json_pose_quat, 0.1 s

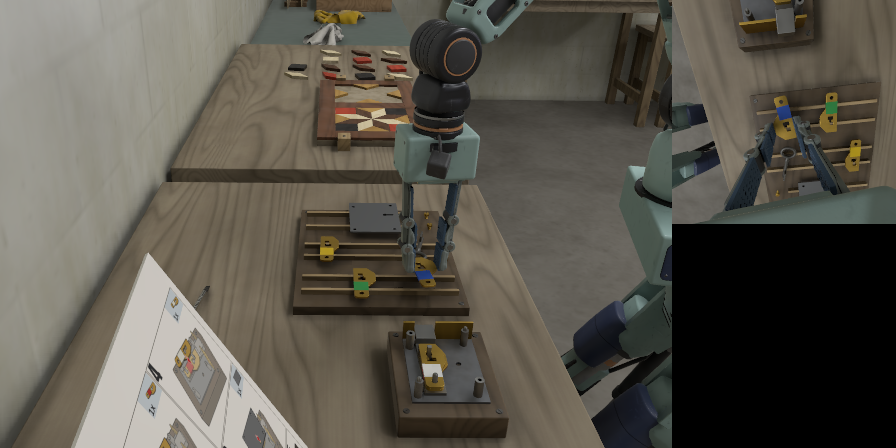R 416 237 66, 1 0 -100, 93 37 1, 32. Base. Camera 376 1044 520, 18 -87 -46, -98 -21 1
{"arm": {"position": [0.416, 0.237, 0.066], "rotation": [0.003, 0.562, 0.827, 0.004], "gripper": 0.032}, "base": [0.000, 0.000, 0.000]}

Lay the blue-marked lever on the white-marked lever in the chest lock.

{"arm": {"position": [0.411, 0.265, 0.090], "rotation": [0.003, 0.573, 0.819, 0.004], "gripper": 0.023}}
